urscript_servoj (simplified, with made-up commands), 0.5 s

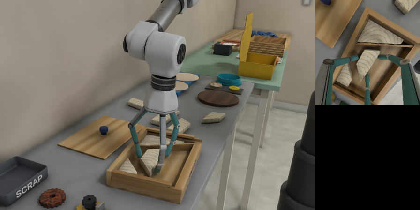R joints 87 -6 -116 83 -95 65 84, 395 181 28, 8 -1 -100, -99 -13 -7, 74, tips 0 -41 200, 39 22 200, -39 23 200. Torso joints 478. Base. Camera 97 818 463, 39 -84 -37, -90 -43 4
servoj([1.5119, -0.1023, -2.0246, 1.4419, -1.6648, 1.1296, 1.4713])
rq_move(147)
set_thumb([0.000, -0.041, 0.200])
set_index([0.039, 0.022, 0.200])
set_middle([-0.039, 0.023, 0.200])
set_torso([0.478])
set_base([0.000, 0.000, 0.0000])

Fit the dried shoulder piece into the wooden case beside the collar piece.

servoj([1.5478, -0.2165, -2.0880, 1.7282, -2.2300, 1.2989, 2.0650])
set_thumb([0.000, -0.040, 0.199])
